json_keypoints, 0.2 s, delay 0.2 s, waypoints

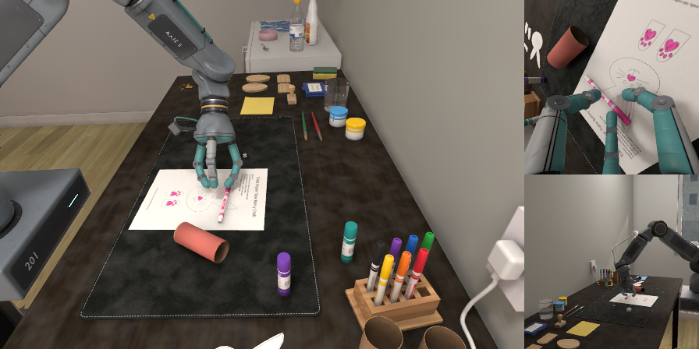R 506 134 43, -2 -59 -80, 4 80 -59, 36, tips 0 -26 146, 23 13 146, -22 13 147. Camera 616 -456 480, -1 81 -58, 100 -2 -5
{"arm": {"points": [508.7, 205.1, 139.2, 505.0, 111.4, 59.3, 507.0, 156.4, 26.1], "thumb": [0.0, -25.9, 146.5], "index": [22.8, 12.6, 146.4], "middle": [-22.4, 13.1, 146.9]}}

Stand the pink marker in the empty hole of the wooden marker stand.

{"arm": {"points": [523.6, 224.8, 138.3, 515.5, 129.9, 59.9, 519.4, 175.0, 25.6], "thumb": [0.0, -25.1, 146.3], "index": [22.0, 13.3, 147.0], "middle": [-23.1, 12.9, 146.9]}}
